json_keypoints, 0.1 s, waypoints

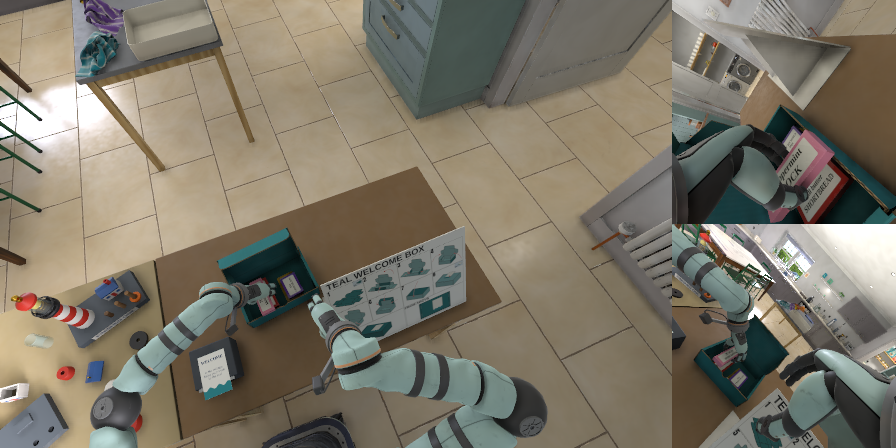R 420 -243 1132, 13 3 -99, 97 20 14, 52, tips 13 7 104, 17 72 105, 3 72 105. L 597 -92 892, 18 10 -98, -16 98 7, 36, tips 13 -14 104, 18 -62 105, 3 -63 106. Base. Camera 263 -248 1878, 44 -11 -89, -32 -95 -4
{"right": {"points": [403.9, -246.1, 1250.7, 385.0, -250.2, 1126.9, 455.1, -235.9, 1136.8], "thumb": [12.7, 7.0, 104.4], "index": [17.3, 71.8, 105.1], "middle": [3.4, 71.8, 105.1]}, "left": {"points": [576.1, -104.3, 1009.7, 593.0, -64.9, 894.2, 601.8, -119.7, 890.2], "thumb": [13.0, -14.2, 104.5], "index": [17.9, -62.4, 105.0], "middle": [3.5, -62.6, 105.7]}, "base": [0.0, 0.0, 0.000]}

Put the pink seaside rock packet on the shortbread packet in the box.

{"right": {"points": [403.8, -246.2, 1250.6, 385.2, -251.1, 1126.8, 455.0, -235.7, 1136.7], "thumb": [13.1, 6.8, 104.4], "index": [17.2, 72.0, 105.1], "middle": [3.4, 72.0, 105.1]}, "left": {"points": [575.9, -104.9, 1009.6, 594.0, -71.7, 893.8, 600.7, -112.6, 890.6], "thumb": [13.1, -20.3, 103.7], "index": [17.8, -58.6, 104.4], "middle": [3.5, -61.4, 105.4]}, "base": [-0.2, -0.2, 0.000]}
